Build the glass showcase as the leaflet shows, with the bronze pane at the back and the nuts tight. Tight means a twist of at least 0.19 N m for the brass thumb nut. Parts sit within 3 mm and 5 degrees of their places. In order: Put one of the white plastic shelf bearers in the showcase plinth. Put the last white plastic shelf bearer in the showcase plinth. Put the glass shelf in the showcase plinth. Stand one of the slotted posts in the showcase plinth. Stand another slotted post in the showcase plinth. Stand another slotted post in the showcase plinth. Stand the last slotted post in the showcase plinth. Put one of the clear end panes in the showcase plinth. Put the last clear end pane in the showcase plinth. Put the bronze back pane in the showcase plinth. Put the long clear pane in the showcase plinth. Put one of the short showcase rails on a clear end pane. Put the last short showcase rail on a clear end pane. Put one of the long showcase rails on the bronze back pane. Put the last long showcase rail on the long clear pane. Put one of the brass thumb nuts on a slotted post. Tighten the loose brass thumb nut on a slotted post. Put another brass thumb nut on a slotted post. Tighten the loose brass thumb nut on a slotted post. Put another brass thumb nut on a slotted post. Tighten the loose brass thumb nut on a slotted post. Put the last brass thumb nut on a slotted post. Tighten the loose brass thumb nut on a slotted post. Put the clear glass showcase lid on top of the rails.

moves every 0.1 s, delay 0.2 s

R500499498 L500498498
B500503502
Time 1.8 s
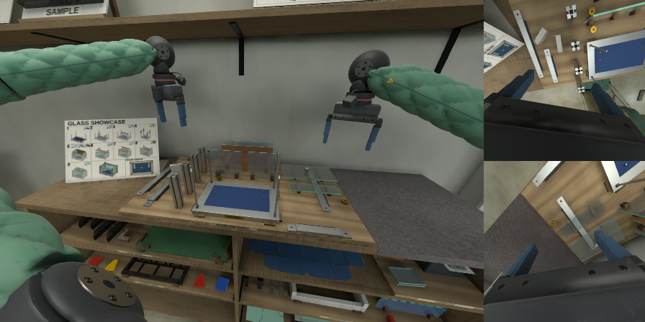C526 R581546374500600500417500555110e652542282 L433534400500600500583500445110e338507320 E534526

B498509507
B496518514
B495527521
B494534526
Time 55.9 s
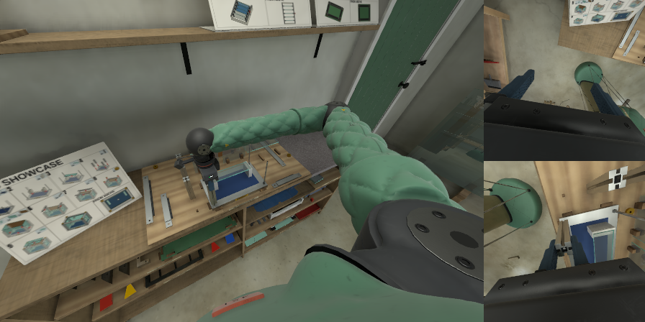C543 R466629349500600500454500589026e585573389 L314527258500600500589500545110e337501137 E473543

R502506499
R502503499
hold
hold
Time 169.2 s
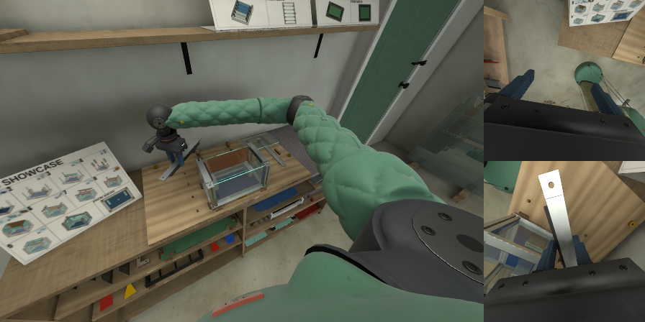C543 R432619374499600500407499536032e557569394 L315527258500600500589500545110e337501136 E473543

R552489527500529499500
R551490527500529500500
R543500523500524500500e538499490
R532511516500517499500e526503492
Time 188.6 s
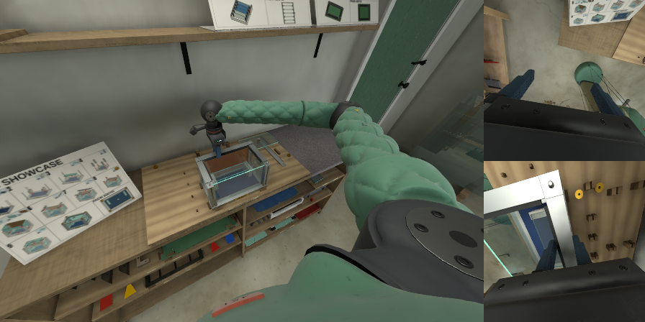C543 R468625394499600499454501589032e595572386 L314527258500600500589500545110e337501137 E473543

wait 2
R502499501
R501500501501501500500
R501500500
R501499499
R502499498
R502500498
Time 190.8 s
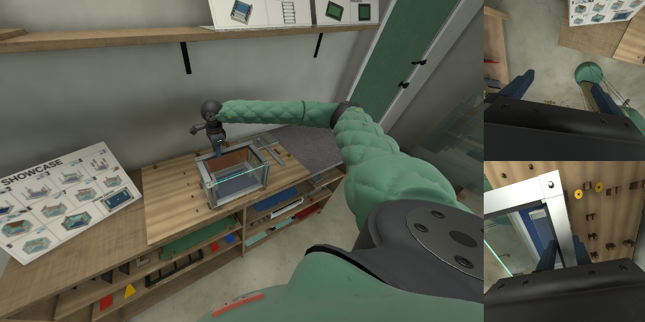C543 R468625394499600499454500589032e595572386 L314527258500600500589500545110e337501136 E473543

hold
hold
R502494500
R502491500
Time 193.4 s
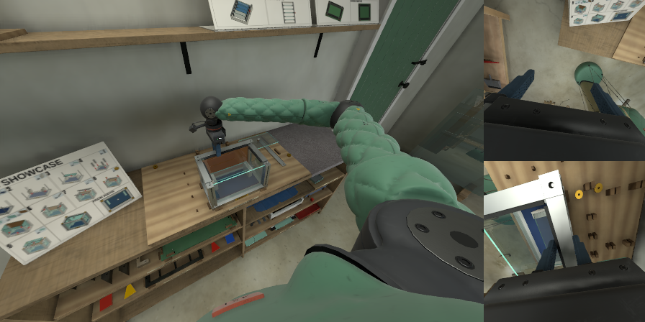C543 R468622393499600498454501589032e595571386 L314527258500600500589500545110e337501136 E473543

R501500501
R500502500
R500503499
R501505498
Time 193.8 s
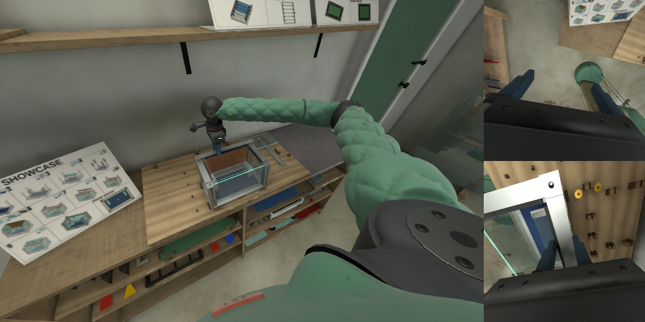C543 R468623394499600498454501589032e595571386 L314527258500600500589500545110e337501136 E473543

R502506498
R501499500
hold
hold
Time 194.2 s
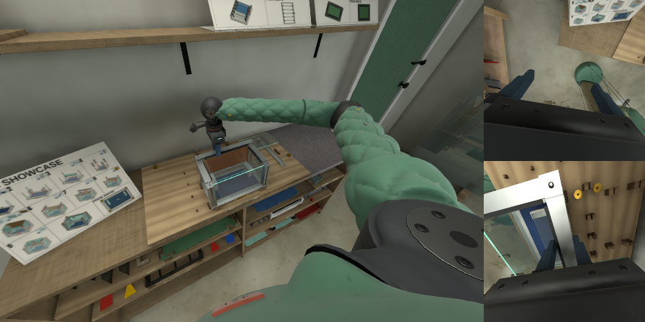C543 R468623394498600499454500589032e595571386 L314527258500600500589500545110e336501137 E473543

hold
hold
hold
R502498499
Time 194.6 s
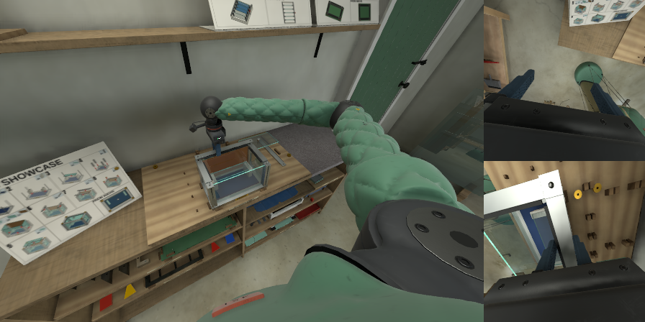C543 R468622394499600498454501589032e595571386 L314527258500600500589500545110e337501136 E473543

R501497498
R501496498501500501500
R501498499
hold
R502500499
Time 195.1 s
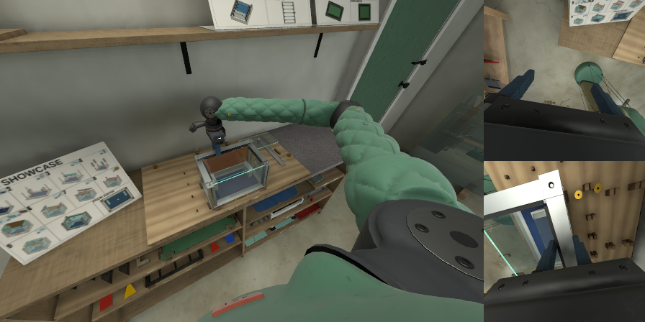C543 R468622394498600499454500589032e595571386 L314527258500600500589500545110e337501136 E473543

hold
hold
hold
R502499500
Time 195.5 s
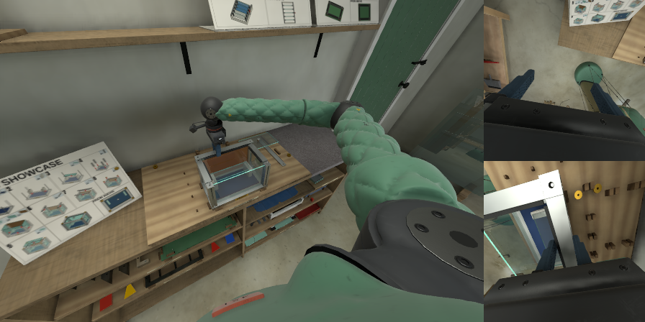C543 R468623394498600499454500589032e595571386 L314527258500600500589500545110e337501136 E473543

R502500500
R501501500
R501502500
R501503499
R502502499
R502501499
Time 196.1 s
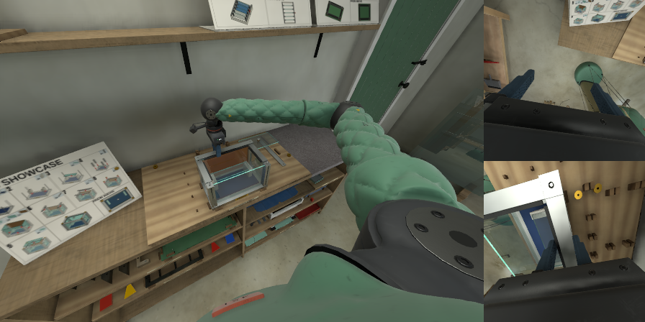C543 R468624394498600499454500589032e595572386 L314527258500600500589500545110e337501136 E473543

hold
R502499500
R501499500
hold
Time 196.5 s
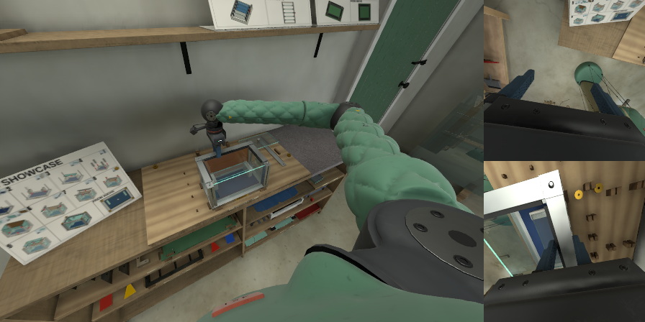C543 R468625394498600499454500589032e595572385 L314527258500600500589500545110e337501136 E473543

R501499500
R501499499
hold
R502500499
hold
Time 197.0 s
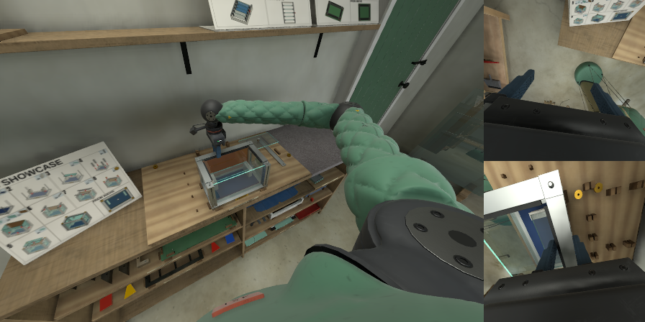C543 R468625394498600499454500589032e595572386 L314527258500600500589500545110e337501136 E473543

R502500499
R502500500499500501500
R501501500
hold
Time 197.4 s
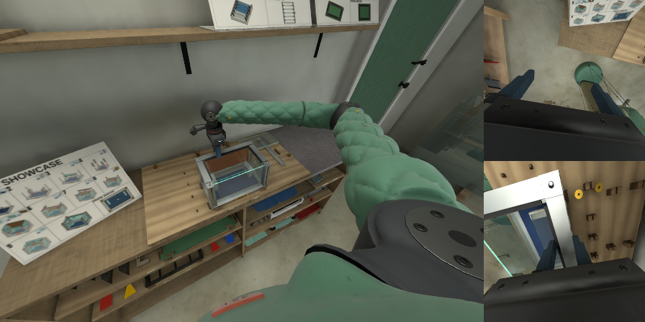C543 R468625394499600500454500589032e595572386 L314527258500600500589500545110e337501136 E473543

hold
R500501499
R501500499
R502501499
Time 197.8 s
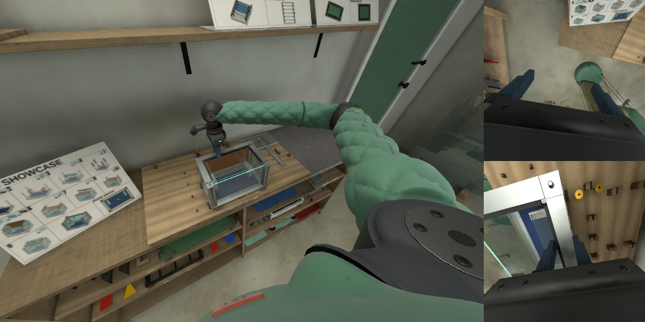C543 R468626394499600499454500589032e595573386 L314527258500600500589500545110e337501137 E473543

hold
hold
hold
R501500500501500499519
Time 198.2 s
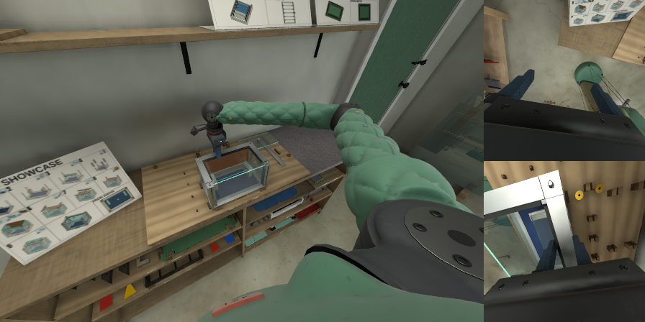C543 R468626394497600498454500589032e595573385 L314527258500600500589500545110e337501136 E473543

hold
hold
R502499499500500500500
R502498499
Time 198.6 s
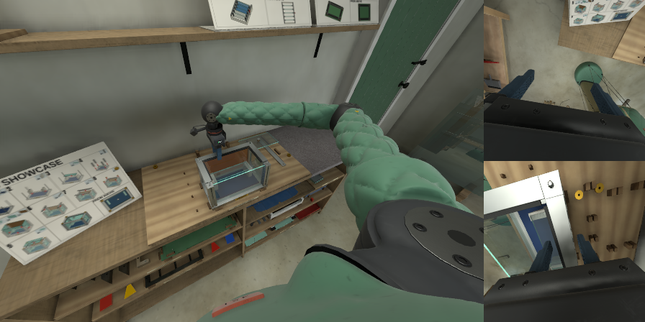C543 R468627394498600499454500589052e595573386 L314527258500600500589500545110e337501137 E473543

hold
hold
R501492500
R503484501500501500497
R511475509500506500500
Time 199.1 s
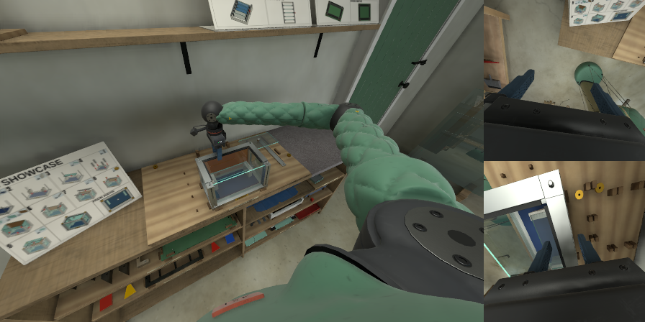C543 R468626394498600499454500589051e595573385 L314527258500600500589500545110e337501136 E473543

R521471518500512500500
R532482528500519500500
R541498536500526500500
R545506541499528500500e527497488
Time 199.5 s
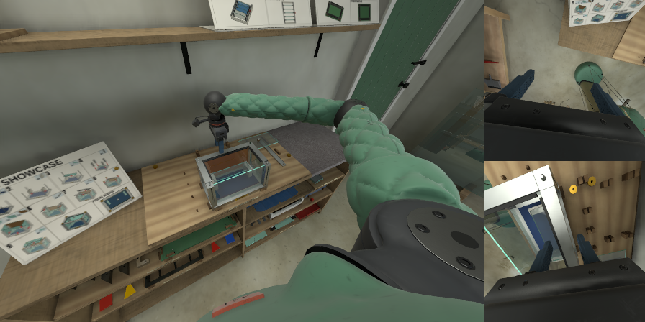C543 R472617398498600499463500593048e599569385 L314527258500600500589500545110e337501136 E473543

R545508542499528500500
R544508541500528500500
R544508540500528499500
R544507541501528499500
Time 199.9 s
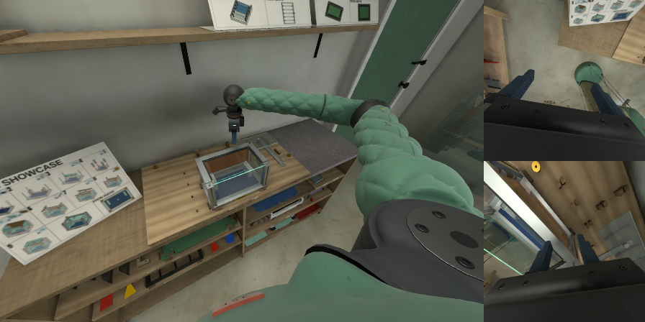C543 R490619415498600499503501600048e612567379 L314527258500600500589500545110e336501136 E473543

R544507540501528499500
R545508540500528500500
R544508540500528500500e508500495
R544511541501529499500e505499497
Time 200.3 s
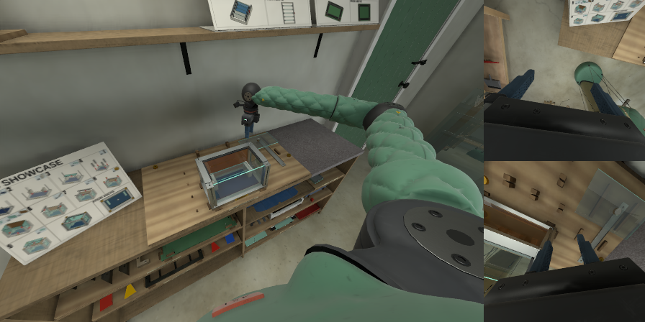C543 R509623433499600499545501589048e621568373 L314527258500600500589500545110e336501136 E473543

R542515539501529499500
R538526534500526499500
R531537528500520499500
R519544517501511500500
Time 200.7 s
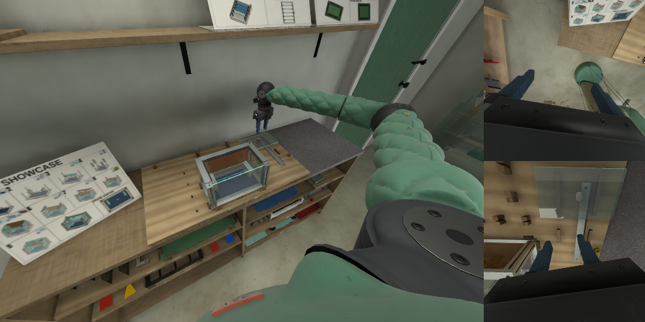C543 R527628451499600500578501562048e626567371 L314527258500600500589500545110e336501136 E473543

R511545509
R504534502
R501519499
R500507499
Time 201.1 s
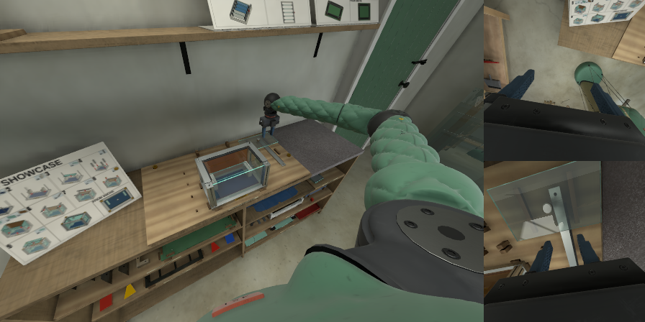C543 R537646460499600500589501545048e625573370 L314527258500600500589500545110e336501136 E473543

R500501499
hold
hold
R500499499
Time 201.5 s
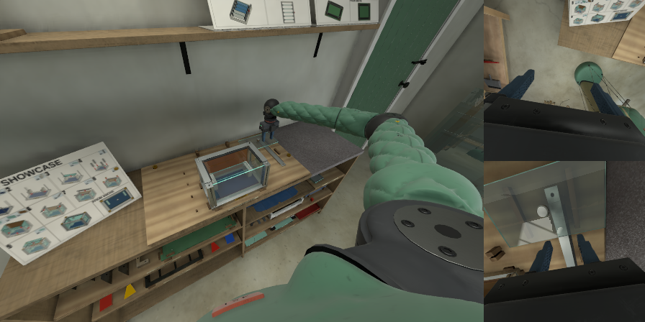C543 R537652461499600500589501546048e624575370 L314527258500600500589500545110e336501136 E473543

hold
R500499498
R499498498
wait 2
R501499499
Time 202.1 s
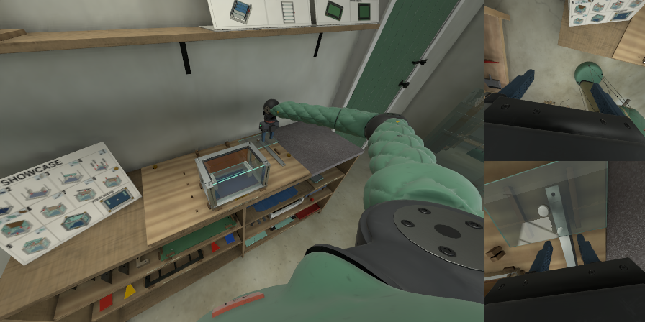C543 R537652460499600500589501546048e624575370 L314527258500600500589500545110e336501136 E473543

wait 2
R502498499500500499500
R502498498
hold
R501499499
hold
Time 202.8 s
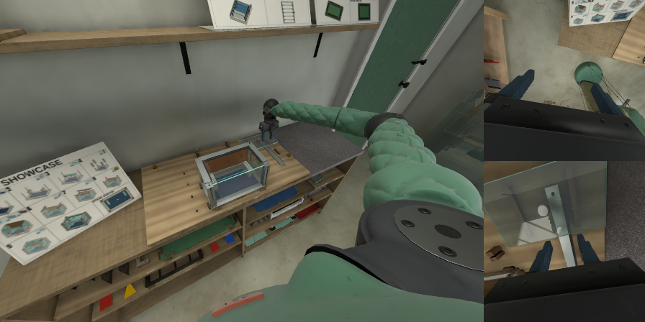C543 R537652460500600500589500546048e624575370 L314527258500600500589500545110e336501136 E473543

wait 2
R503499495
R506498489
R510498480
R514498473
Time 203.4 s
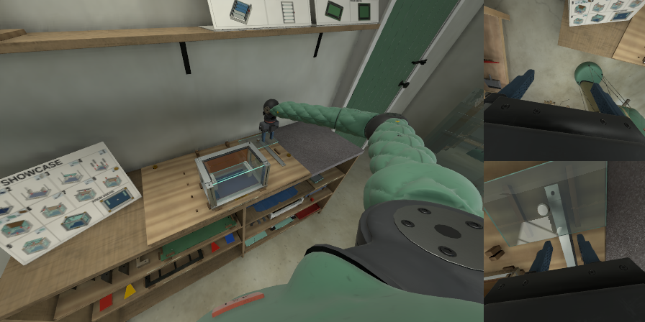C543 R537652459500600500589500546048e625575370 L314527258500600500589500545110e336501136 E473543

R516499470500501500500e519493487
R515499471
R511499478
R507499486
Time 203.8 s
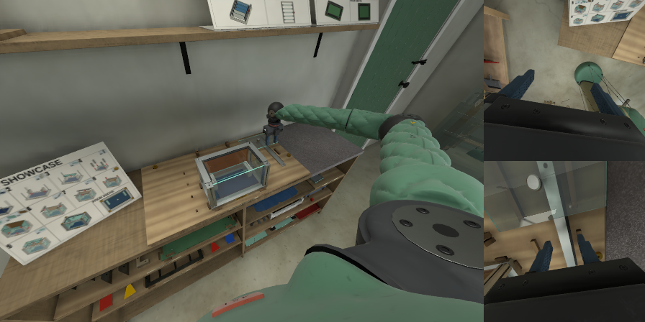C543 R543652449500600500589499545048e634572364 L314527258500600500589500545110e336501136 E473543

R503499493
hold
hold
hold
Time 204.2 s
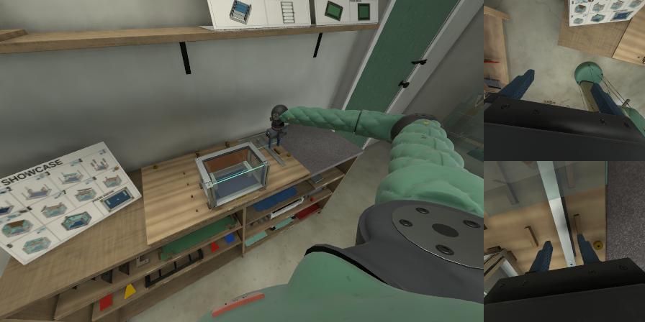C543 R546652443500600500589499545048e638571360 L314527258500600500589500545110e336501137 E473543

hold
hold
R501498499
hold
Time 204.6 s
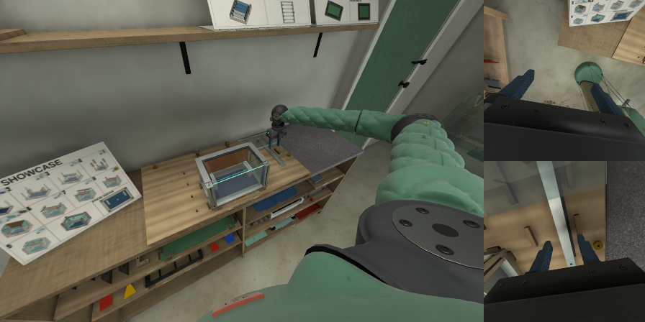C543 R546652442500600500589500545048e639571360 L314527258500600500589500545110e336501137 E473543

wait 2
R499498504
R496498509
R491499518
R486499526
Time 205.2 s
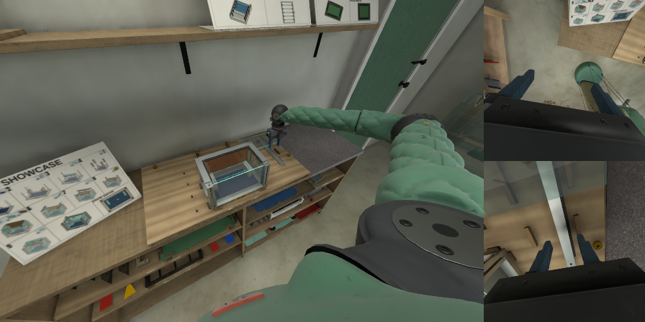C543 R546651443500600500589500545048e638571360 L314527258500600500589500545110e336501137 E473543

R485499529
R486499527
R490498520
R494498512
